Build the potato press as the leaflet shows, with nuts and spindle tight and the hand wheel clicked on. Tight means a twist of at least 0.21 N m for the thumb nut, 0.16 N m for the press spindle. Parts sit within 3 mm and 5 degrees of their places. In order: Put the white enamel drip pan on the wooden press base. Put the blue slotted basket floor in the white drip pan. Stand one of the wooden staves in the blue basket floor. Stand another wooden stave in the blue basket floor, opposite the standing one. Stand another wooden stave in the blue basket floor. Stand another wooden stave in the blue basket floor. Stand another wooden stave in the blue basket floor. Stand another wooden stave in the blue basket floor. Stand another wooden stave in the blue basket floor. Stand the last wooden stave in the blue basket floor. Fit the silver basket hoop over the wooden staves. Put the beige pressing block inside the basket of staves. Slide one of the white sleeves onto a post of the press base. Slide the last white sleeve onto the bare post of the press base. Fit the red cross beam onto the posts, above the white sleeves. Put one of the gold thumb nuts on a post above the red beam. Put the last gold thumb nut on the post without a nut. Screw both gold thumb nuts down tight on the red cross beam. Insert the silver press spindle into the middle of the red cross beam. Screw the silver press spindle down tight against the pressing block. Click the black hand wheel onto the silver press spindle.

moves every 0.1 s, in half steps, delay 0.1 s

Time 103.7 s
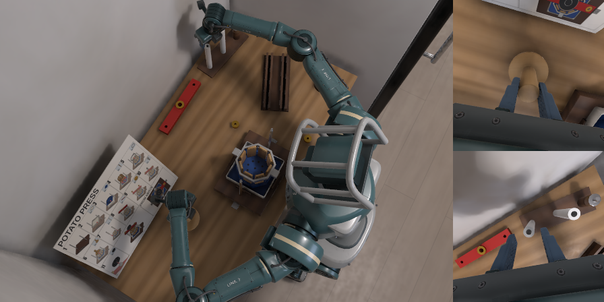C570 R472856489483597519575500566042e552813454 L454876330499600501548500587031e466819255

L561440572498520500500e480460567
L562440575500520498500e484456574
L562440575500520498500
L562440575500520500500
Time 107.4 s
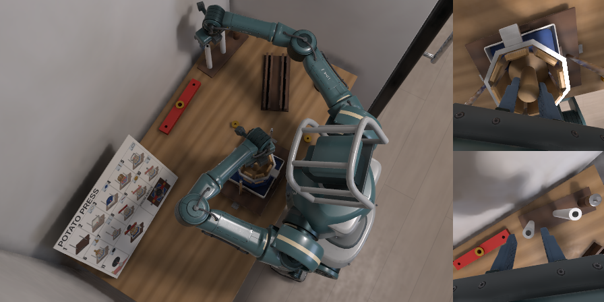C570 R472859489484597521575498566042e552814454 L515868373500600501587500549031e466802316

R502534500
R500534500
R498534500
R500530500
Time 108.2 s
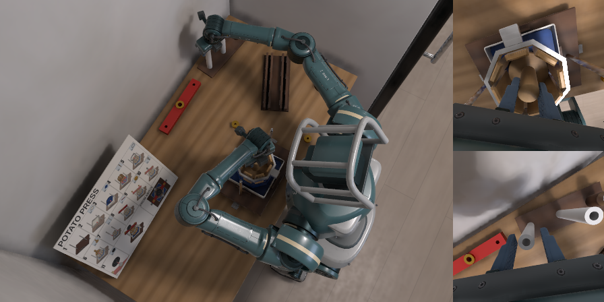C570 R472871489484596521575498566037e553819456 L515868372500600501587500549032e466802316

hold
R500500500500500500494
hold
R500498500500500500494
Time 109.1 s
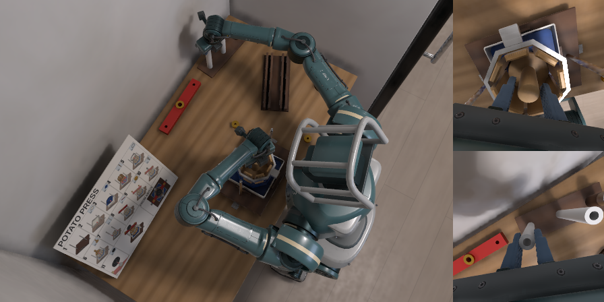C570 R472871489484596521575498566021e553819456 L515868373500600501587500549043e466802316

R500460500 L498460500
R500446500 L491450496
R501442496500498500500 L477450486
R506442475500492500500 L445464466e486490433
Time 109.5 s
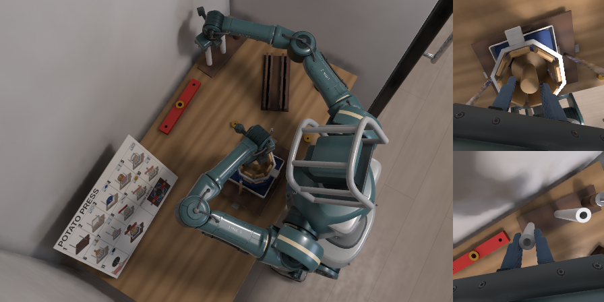C570 R472863489484596521575498566021e552816455 L514861372500600501587500549043e467799314

R511448447500484500500 L415482444
R516456417500474500500 L401490433498500500500
R521462396500466500500e546472515 L403492427
R526464387500464500500 L413490419
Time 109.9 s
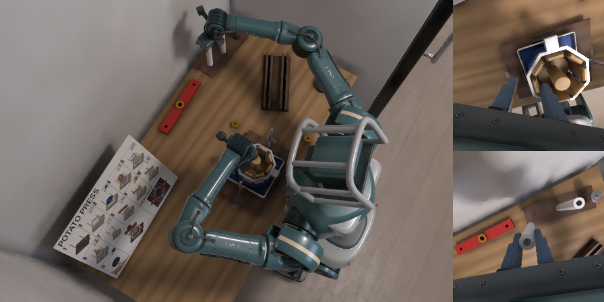C570 R474852478481596519567498575021e558810457 L498855362500600501587500549043e462800295

R526464385498464500500 L424490407
R524466384499462498500 L438490398
R524466384499462498500 L452490392
R524464384500464500500 L464490386498500500500e542526380
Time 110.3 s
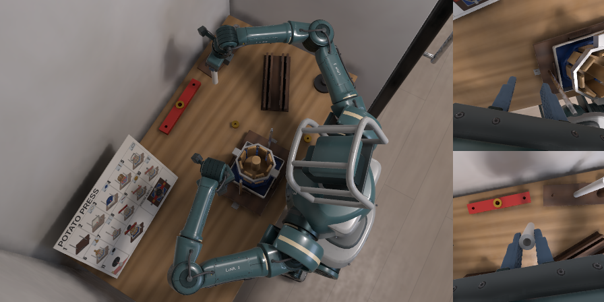C570 R479844453477596513543498590021e564805458 L481853342500600501587499549043e463806269

R524466384500464500500 L472490386
R524466384498462500500 L480490405
R524466384498462500500 L484494430
R524466386498464500500 L491496463
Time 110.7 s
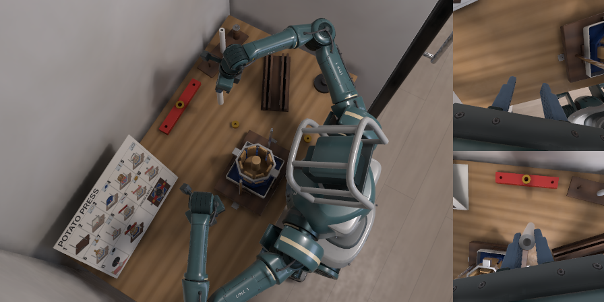C570 R484836427474596506517498599021e564801456 L474851318500600501587499549043e473813245

R524466384498464500500e473470475
R526466387500462500500e472466471 L500500500
R526466387500462500500e467468465
R524466384498464500500e462472460
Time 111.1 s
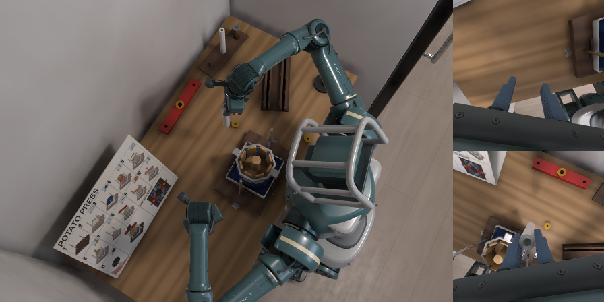C570 R489828402474596498489498599021e558795451 L473850314500600500587500549043e476815241

R524466384498464500500e460470453
R526466387499462498500
R525464389498462500500
R525466389500464500500
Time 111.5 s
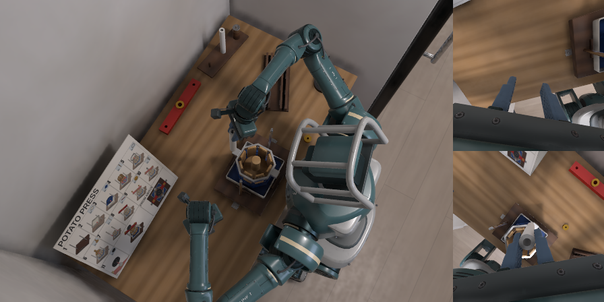C570 R495821377476597491461499592021e550788441 L473851314500600500587500549043e476815241

R524470393500466500500
R518486416498474500500
R513504448498484500500
R506506475498492500500
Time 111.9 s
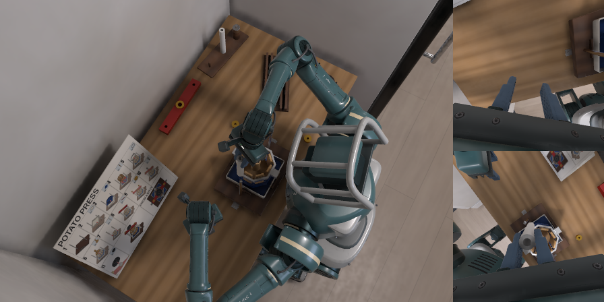C570 R500815354479597485440500580021e541784428 L473851313500600500587500549043e476815241

R502502492500496500500 L500500500
hold
hold
R496510501e503498503
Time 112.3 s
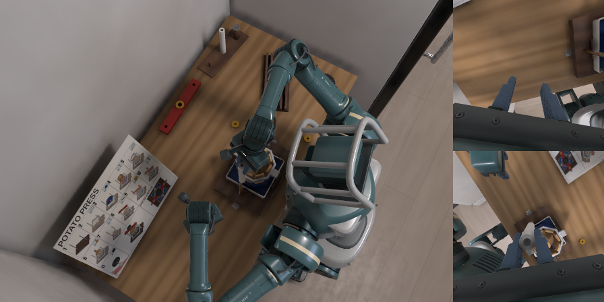C570 R500816350480597484436500577021e540784426 L473851314500600500587500549043e476815241

R492520500
R494524501
R498528500
R500534500
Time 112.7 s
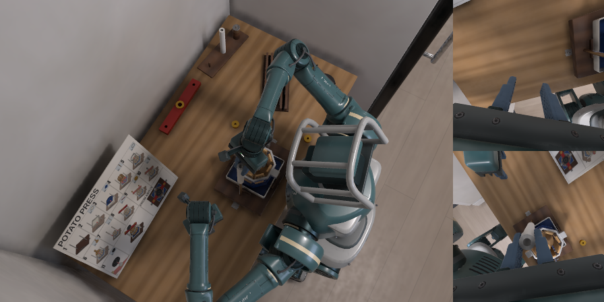C570 R499819350480597484437500577021e539785426 L473851314500600500587500549043e476815241

R500544500
R498560501
R498576501
R498584501e489528512
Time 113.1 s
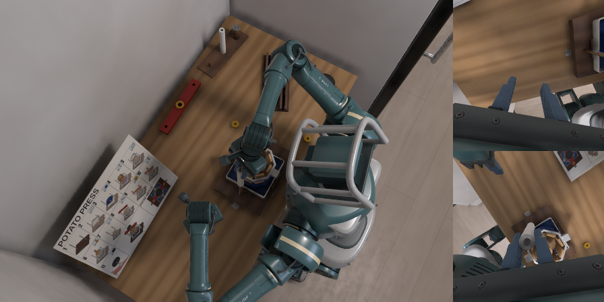C570 R499830350480597484437500577021e537789428 L473851314500600500587500549043e476815241

R498586501500502502500
R498586501
R496584501
R496578501
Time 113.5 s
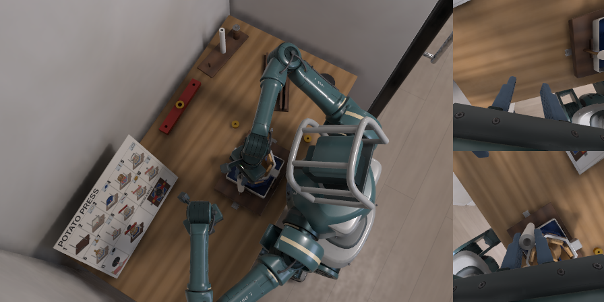C570 R500849350480597483437500578021e535796431 L473851314500600500587500549043e476815241

R493570502
R493554502
R493534502
R493516502
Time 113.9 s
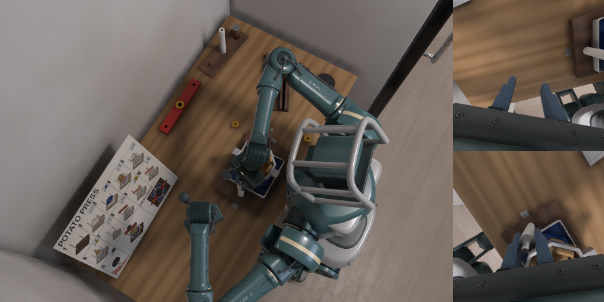C570 R500864350480597484436500577021e532803432 L473851313500600500587500549043e476815241

hold
hold
R493502502502502500511
hold
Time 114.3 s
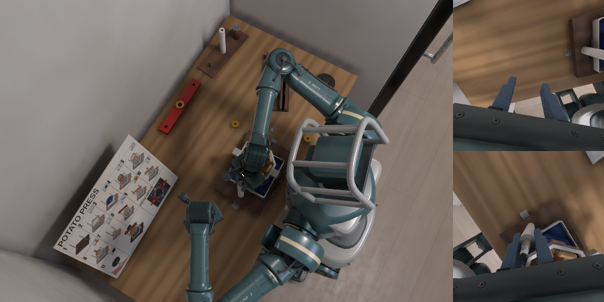C570 R500865350480596483436500577021e531804432 L473851314500600500587500549043e476815241

hold
hold
R500488500
R500468500
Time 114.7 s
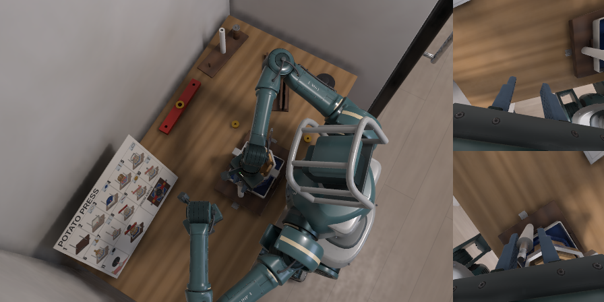C570 R499866351479597484437499578032e531804431 L473851314500600500587500549043e476815241

R500452500e511474498
R502442500e513470499
R502428500500498500510e515468497
R500410500e518460494
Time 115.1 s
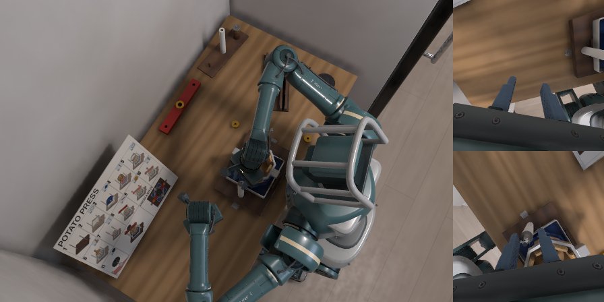C570 R499854351479597484437499578032e533799431 L473851314500600500587500549043e476815241

R498406516500514498500
R497416547503538495500
R495446581504562493500
R492484607502582490500
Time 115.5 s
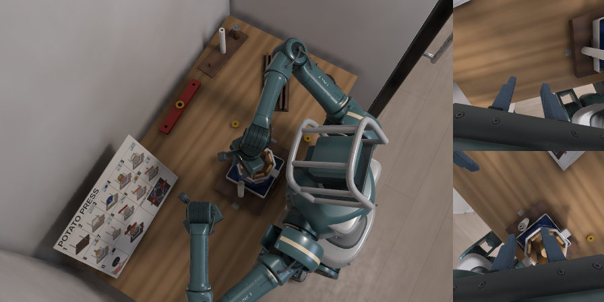C570 R499835358479597490453499588042e539790432 L473851313500600500587500549043e476815241

R491512619501592488500e551490543
R491520621501594488500e550494541
R491518619501594488500e546502538
R494516618497596489500e543508535
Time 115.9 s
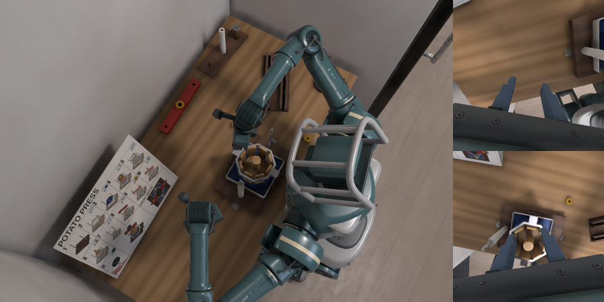C570 R497837384485599503521500598042e550788441 L473851314500600500587500549043e476815241

R494516618494596490500e541512535
R492516615494594490500e538514532
R492518615492594492500e534516529
R491516613491594494500e534518529
